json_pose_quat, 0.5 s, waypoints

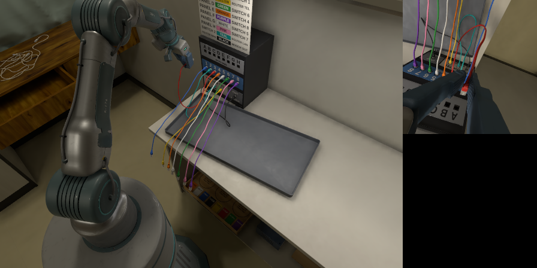R 669 353 994, 36 -3 -93, -7 100 -6, 10. Base. Camera 61 -424 1681, 40 50 -77, 70 -71 -9
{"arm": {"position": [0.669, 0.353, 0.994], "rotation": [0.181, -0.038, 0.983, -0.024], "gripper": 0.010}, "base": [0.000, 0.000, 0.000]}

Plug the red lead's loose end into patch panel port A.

{"arm": {"position": [0.724, 0.359, 0.991], "rotation": [0.195, -0.006, 0.981, 0.001], "gripper": 0.000}}
